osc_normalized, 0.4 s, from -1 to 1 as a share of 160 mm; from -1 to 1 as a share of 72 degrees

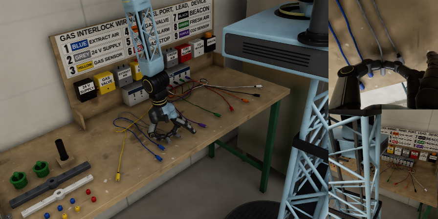R 469 210 19, -3 -7 -100, -41 -91 8, 0, tips 0 -14 158, 30 116 163, 0 10 160, -30 116 164. Base. Camera -261 834 757, 65 -55 -53, -69 -72 -9

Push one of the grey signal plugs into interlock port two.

[-0.006, -0.004, 0.142, 0.000, 0.000, 0.000, 1.00, 0.000, 0.000, 0.000, 0.000, -0.026, 0.021, 0.000, 0.000, 0.000, 0.000, -0.027, 0.020, 0.000, 0.000, 0.000]
